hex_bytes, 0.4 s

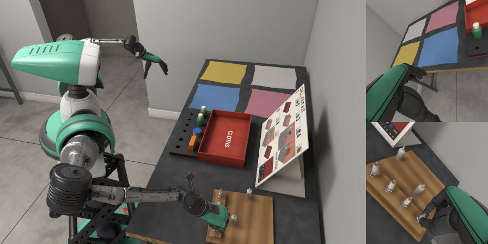R 69 919 559, -1 100 0, 100 1 2, 0, tips 15 37 124, 16 56 126, 7 44 65, -10 41 58, -21 39 53. L -190 785 1389, 0 100 0, -95 0 -30, 96, tips 15 12 123, 21 -106 124, 4 -106 125, -13 -107 122, -28 -104 102. Base. Camera 975, -3 63 78, 100 5 0

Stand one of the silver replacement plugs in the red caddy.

800800800800800800FFF80C8047FF80080080080180E7E68008008007FA80D7F3800800800800800800000800800800800800800800800800800800800800800800800800800
